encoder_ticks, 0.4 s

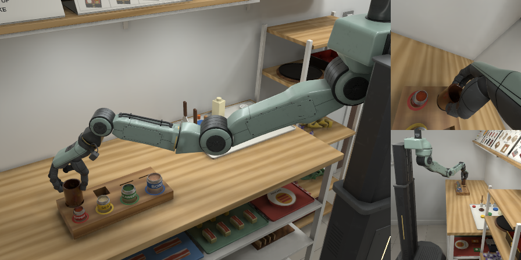R joints -64 56 46 1 -65 -2, 416 751 112, 0 0 -100, 41 91 0, 50, tips 20 20 149, 31 89 150, 8 89 150, -13 52 67. Torso joints 638. Base. Camera -670 796 928, 79 -35 -51, -40 -92 2
1316,2689,2566,2060,1307,2027,50,20,20,149,31,89,150,8,89,150,-13,52,67,638,0,0,2048

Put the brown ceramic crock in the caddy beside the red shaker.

1316,2682,2526,2061,1356,2027,35,21,39,146,30,79,148,8,80,147,-13,52,67,638,0,0,2048
